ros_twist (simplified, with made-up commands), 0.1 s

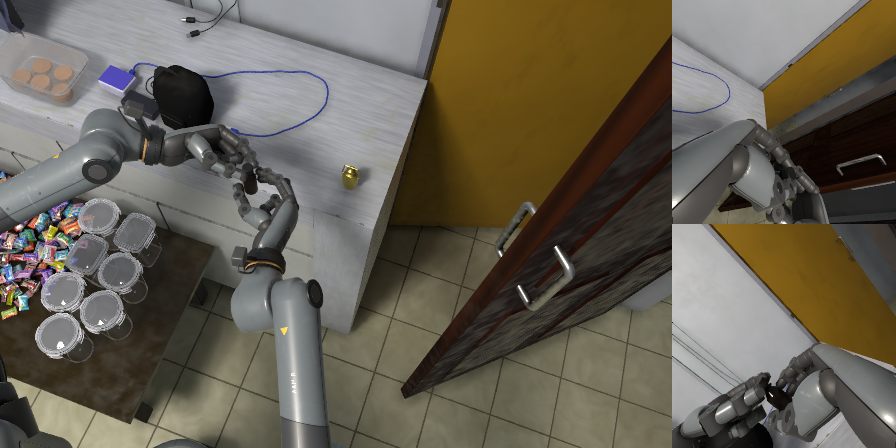R 512 394 1024, -17 97 -15, 99 17 -2, 27, tips 16 24 124, 25 68 125, 6 68 125, -13 40 62. L 507 407 1056, 49 -86 -12, -79 -50 37, 3, tips 16 -33 123, 25 -60 124, 6 -45 63, -14 -43 56. Camera 393 -96 1904, 22 37 -90, 90 -43 4

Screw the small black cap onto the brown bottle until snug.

right_twist: {linear: {x: 0.000, y: 0.000, z: 0.000}, angular: {x: 0.00, y: 0.00, z: 0.00}}
right_gripper: {position: 0.029}
right_thumb: {thumb_x: 0.000, thumb_y: 0.000, thumb_z: 0.000}
right_index: {index_x: 0.000, index_y: 0.000, index_z: 0.000}
right_middle: {middle_x: 0.000, middle_y: 0.000, middle_z: 0.000}
right_ring: {ring_x: 0.000, ring_y: 0.000, ring_z: 0.000}
left_twist: {linear: {x: 0.000, y: 0.000, z: 0.000}, angular: {x: 0.00, y: 0.00, z: 0.00}}
left_gripper: {position: 0.000}
left_thumb: {thumb_x: 0.000, thumb_y: 0.000, thumb_z: 0.000}
left_index: {index_x: 0.000, index_y: 0.000, index_z: 0.000}
left_middle: {middle_x: 0.000, middle_y: 0.000, middle_z: 0.000}
left_ring: {ring_x: 0.000, ring_y: 0.000, ring_z: 0.000}
